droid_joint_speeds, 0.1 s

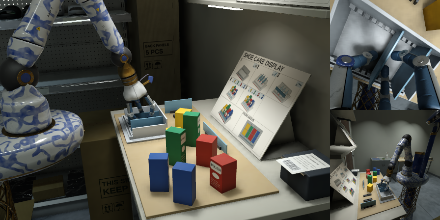R joints -18 26 -9 130 11 8 99, 468 60 918, 28 1 -96, -16 -99 -5, 29, tips 0 -25 146, 19 11 145, -19 11 146. Torso joints 594. Base. Camera 62 -1067 1388, 38 86 -35, 91 -42 -4

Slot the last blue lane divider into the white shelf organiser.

[-0.01, -0.03, -0.02, -0.02, -0.01, 0.05, 0.00, 0.71, 0.000, 0.010, -0.003, 0.000, 0.000, 0.000, 0.000, 0.000, 0.000, 0.000, 0.000, 0.000, 0.00]
